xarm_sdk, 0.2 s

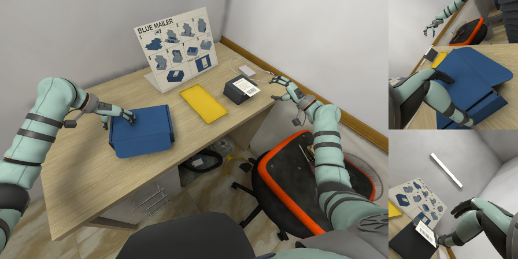R 570 -456 141, 75 36 -56, 50 24 83, 53, tips 13 6 104, 17 73 105, 4 72 105. L 540 170 90, 0 2 -100, -12 99 1, 81, tips 13 11 103, 17 -80 106, 4 -89 105. Base. Head -12 47. Camera 144 -18 573, 55 -14 -82, -20 -98 3
right.set_servo_cartesian([570.4, -455.9, 141.4, 123.8, -0.2, 115.8])
right.set_gripper_position(562)
right.move_thumb(12.7, 6.5, 104.3)
right.move_index(17.4, 72.5, 105.4)
right.move_middle(3.5, 72.2, 105.3)
left.set_servo_cartesian([539.6, 170.4, 89.9, 179.2, 0.3, -173.2])
left.set_gripper_position(850)
left.move_thumb(13.3, 10.6, 102.8)
left.move_index(17.2, -79.8, 105.9)
left.move_middle(3.7, -89.4, 105.2)
base.move(0.0, 0.0, 0.0)
head.move(-12.0, 46.9)

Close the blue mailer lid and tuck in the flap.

right.set_servo_cartesian([571.7, -455.6, 140.6, 124.5, -0.1, 115.7])
right.set_gripper_position(575)
right.move_thumb(12.7, 5.5, 104.3)
right.move_index(17.4, 72.8, 105.4)
right.move_middle(3.6, 73.2, 105.3)
left.set_servo_cartesian([539.6, 171.9, 80.5, 177.2, 0.1, -173.1])
left.move_thumb(13.3, 10.7, 102.8)
left.move_index(16.5, -76.1, 106.8)
left.move_middle(3.1, -89.7, 106.1)
base.move(0.0, 0.1, 0.0)
